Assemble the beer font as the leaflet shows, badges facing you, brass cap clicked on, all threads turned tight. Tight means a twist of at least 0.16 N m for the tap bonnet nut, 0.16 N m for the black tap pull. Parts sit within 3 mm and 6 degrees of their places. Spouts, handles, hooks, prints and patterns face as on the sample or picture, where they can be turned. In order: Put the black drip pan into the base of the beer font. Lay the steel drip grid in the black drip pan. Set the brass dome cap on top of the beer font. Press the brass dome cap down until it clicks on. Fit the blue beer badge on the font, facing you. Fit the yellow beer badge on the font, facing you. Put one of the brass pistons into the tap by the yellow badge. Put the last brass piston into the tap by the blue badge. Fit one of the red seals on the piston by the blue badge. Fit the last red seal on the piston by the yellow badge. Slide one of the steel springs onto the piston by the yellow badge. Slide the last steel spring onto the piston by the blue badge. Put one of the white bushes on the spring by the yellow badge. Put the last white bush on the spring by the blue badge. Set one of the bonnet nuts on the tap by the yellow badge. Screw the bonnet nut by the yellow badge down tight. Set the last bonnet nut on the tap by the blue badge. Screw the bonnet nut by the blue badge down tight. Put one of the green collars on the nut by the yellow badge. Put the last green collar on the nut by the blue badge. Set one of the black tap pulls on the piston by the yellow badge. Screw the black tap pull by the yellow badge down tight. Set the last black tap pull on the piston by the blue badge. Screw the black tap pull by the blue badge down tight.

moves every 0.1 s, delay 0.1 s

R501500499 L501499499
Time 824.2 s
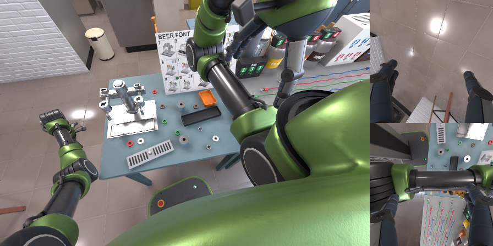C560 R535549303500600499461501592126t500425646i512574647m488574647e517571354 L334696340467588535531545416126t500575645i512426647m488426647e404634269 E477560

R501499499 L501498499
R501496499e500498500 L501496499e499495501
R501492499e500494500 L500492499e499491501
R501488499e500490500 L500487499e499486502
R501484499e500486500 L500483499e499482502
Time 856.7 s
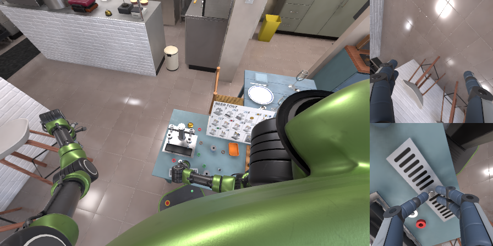C560 R500754294498600496450495414016t500484644i512517646m488518645e565656259 L334696340467588535531545416126t500575645i512426647m488426647e404634270 E477560

Rm500502501
R500502499
Ri500502500
Rt500499500
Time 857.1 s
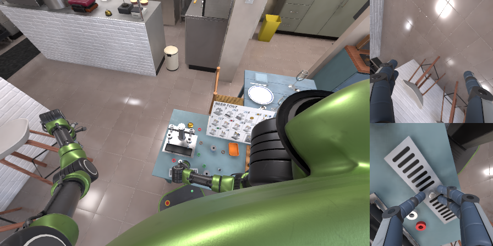C560 R500755294498600496450495414023t500479646i512520646m488520646e564656259 L334696340467588535531545416126t500575645i512426647m488426647e404634270 E477560

hold
Rt500504500i500496500m500496500
Rt500505500i500495500
Rt500505500m500495500
Rt500505500i500495500m500495500
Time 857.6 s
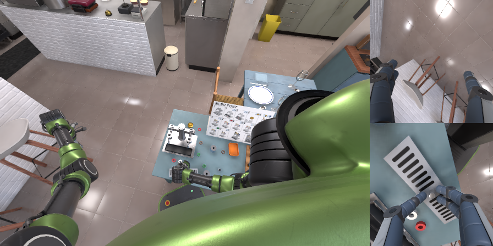C560 R500755294498600496450495414014t500484646i512515647m488515646e564656259 L334696340467588535531545416126t500575645i512426647m488426647e404634270 E477560

Rt500505500i500495500m500495500
Rt500505500i500495500m500495500
Rt500505500i500495500m500495500
Rt500503500i500495500m500495500
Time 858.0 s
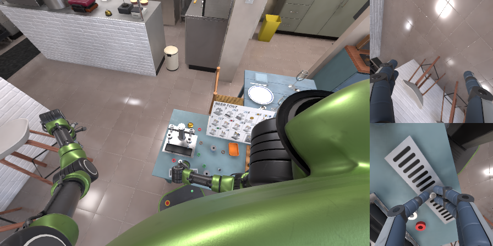C560 R500755294498600496450495414005t500489646i512511647m488511647e564656259 L334696340467588535531545416126t500575645i512426647m488426647e404634270 E477560

Rt500502499i500499499m500499499
Rt500505497i500497498m500497498
Rt500506497i500496498m500496498
Ri500495498m500495498
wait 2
R501494500
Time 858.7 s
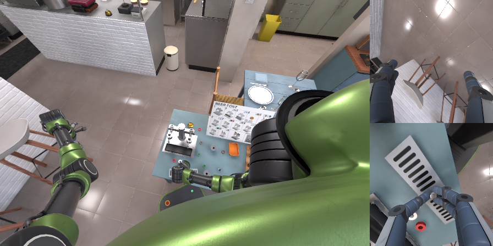C560 R500755294498600496450495414003t500490645i512510646m488510646e564656259 L334696340467588535531545416126t500575645i512426647m488426647e404634270 E477560

R500489501500501500500
R496484509500503500500
R491482519500506500500
R487475532500507500500
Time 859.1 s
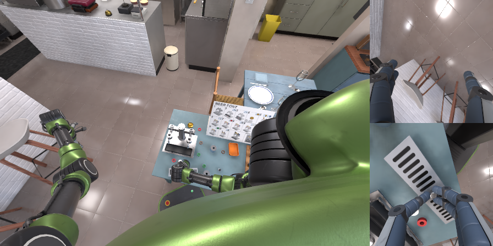C560 R498751297497600496447495415003t500490645i512510646m488510646e563656259 L334696340467588535531545416126t500575645i512426647m488426647e403634270 E477560

R483468542501507500500
R483463549501507500500
R482461551501506500500
R485462548500507500500
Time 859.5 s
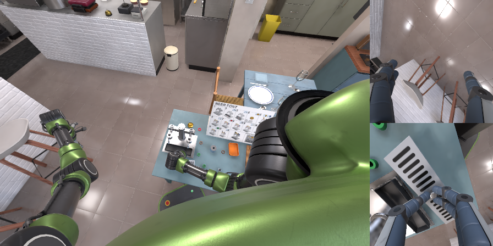C560 R492739313497600496440495420003t500490645i512510646m488510646e555657260 L334696340467588535531545416126t500575645i512426647m488426647e404634270 E477560

R487466543500507500500
R491476531500507500500
R495486519501507499500
R498494508
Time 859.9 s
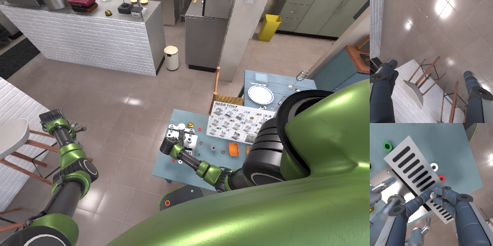C560 R489730325497600496434495425003t500490645i512510646m488510646e547658264 L335696340467588535531545416126t500575645i512426647m488426647e404634269 E477560

hold
hold
hold
R501505500
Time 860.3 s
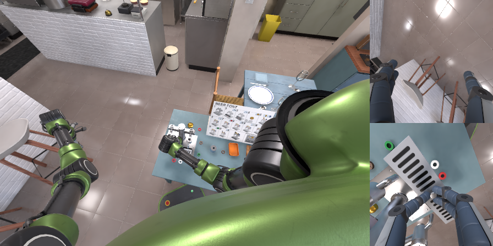C560 R488730326497600497432496427003t500490645i512510646m488510646e546658265 L335696340467588535531545416126t500575645i512426647m488426647e404634269 E477560

R501512502500501501500
R501523506499502501500
R502530510499503501500
R504530515
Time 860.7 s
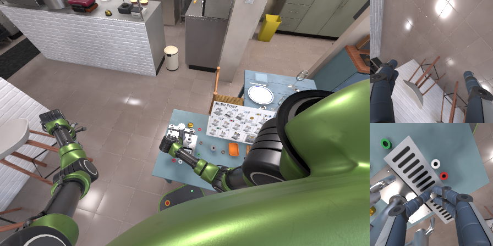C560 R488737328497600496431495428003t500490645i512510646m488510646e544658267 L334696340467588535531545416126t500575645i512426647m488426647e404634269 E477560

R505526519
R506521521
R506518520
R504515514
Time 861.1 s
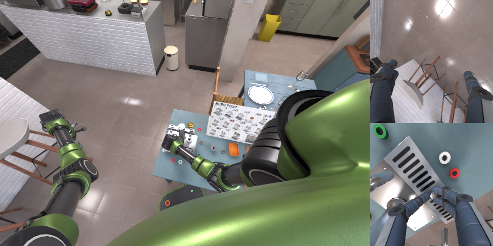C560 R490745335496600495430494429003t500490645i512510646m488510646e540657271 L335696340467588535531545416126t500575645i512426647m488426647e404634269 E477560

R503512507
R501510502
R501508500
R501505499
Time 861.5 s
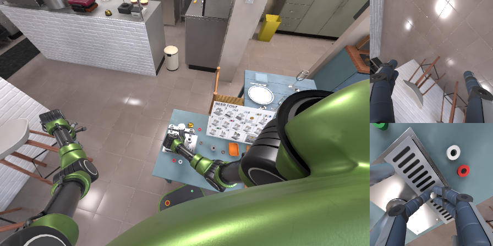C560 R490750337496600496430494429003t500490645i512510646m488510646e538657273 L335696340467588535531545416126t500575645i512426647m488426647e404634269 E477560

hold
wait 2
R500503499
R500503500500499500500
R499503499
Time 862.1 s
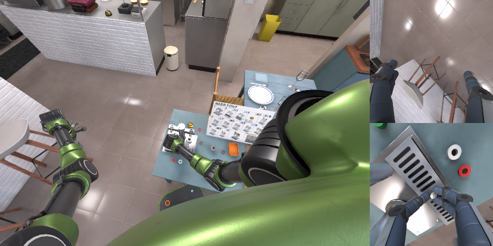C560 R490750337496600496430495429002t500490645i512510646m488509646e537657273 L334696340467588535531545416126t500575645i512426647m488426647e404634270 E477560

R498503499500500501500
R498503498500501501500
R499503497
R501503496
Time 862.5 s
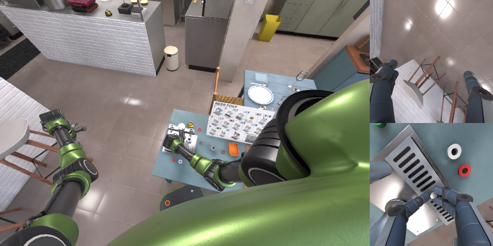C560 R490750337496600496430495429002t500490644i512510646m488509646e537657274 L334696340467588535531545416126t500575645i512426647m488426647e403634270 E477560

R502503496
R503503496499499500500
R503503497
R504502499
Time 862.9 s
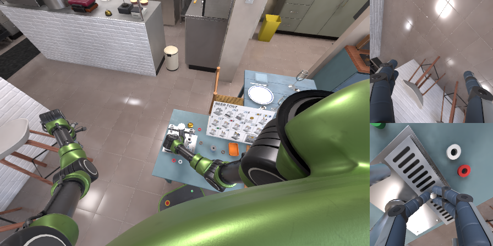C560 R490750336496600496430494428002t500490645i512510646m488509646e538657273 L334696340467588535531545416126t500575645i512426647m488426647e404634269 E477560

R504501500500501500500
R503501501
R502501502
R501501502
